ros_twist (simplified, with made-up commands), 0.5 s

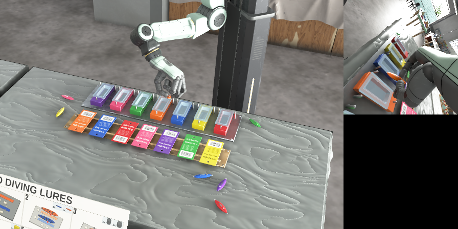R 309 209 78, 20 31 -93, -74 67 6, 3, tips 22 39 128, 24 68 131, 8 54 77, -14 52 68. Base. Camera 875 1496 1113, -32 -72 -62, -92 39 2

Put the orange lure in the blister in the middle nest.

twist: {linear: {x: 0.037, y: -0.041, z: -0.056}, angular: {x: 0.04, y: -0.05, z: -0.04}}
gripper: {position: 0.001}
thumb: {thumb_x: 0.000, thumb_y: 0.000, thumb_z: 0.000}
index: {index_x: 0.000, index_y: 0.000, index_z: 0.000}
middle: {middle_x: 0.000, middle_y: 0.000, middle_z: 0.000}
ring: {ring_x: 0.000, ring_y: 0.000, ring_z: 0.000}
cmd_vel: {linear: {x: 0.000, y: 0.000}, angular: {z: 0.000}}
